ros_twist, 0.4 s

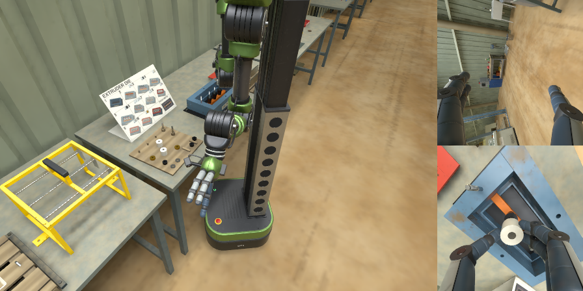R 89 -481 982, -1 1 -100, -28 96 1, 25, tips 0 -21 145, 12 22 147, -12 21 146. L 260 664 1246, 36 87 -34, -13 -32 -94, 126, tips 0 75 145, 12 -74 147, -12 -74 147. Base. Camera 252 1067 1846, -8 -73 -68, -100 10 1

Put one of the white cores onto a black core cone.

right_twist: {linear: {x: -0.001, y: 0.001, z: -0.071}, angular: {x: 0.00, y: 0.00, z: 0.00}}
right_gripper: {position: 0.010}
right_thumb: {thumb_x: 0.000, thumb_y: 0.000, thumb_z: 0.000}
right_index: {index_x: 0.000, index_y: 0.000, index_z: 0.000}
right_middle: {middle_x: 0.000, middle_y: 0.000, middle_z: 0.000}
left_twist: {linear: {x: -0.001, y: 0.000, z: 0.000}, angular: {x: 0.00, y: 0.00, z: 0.00}}
left_gripper: {position: 0.126}
left_thumb: {thumb_x: 0.000, thumb_y: 0.000, thumb_z: 0.000}
left_index: {index_x: 0.000, index_y: 0.000, index_z: 0.000}
left_middle: {middle_x: 0.000, middle_y: 0.000, middle_z: 0.000}
cmd_vel: {linear: {x: 0.000, y: 0.000}, angular: {z: 0.000}}
